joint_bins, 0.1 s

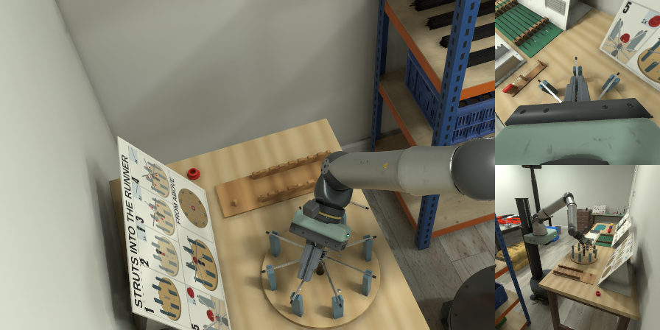R joints -19 55 -50 110 -72 -76 -135, 621 -38 114, 54 54 -64, 70 -71 -1, 3. Torso joints 506. Base. Camera 782 581 1313, -8 -61 -79, -96 27 -11

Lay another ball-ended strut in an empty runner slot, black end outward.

128 128 128 128 128 128 128 1 128 128 128 128
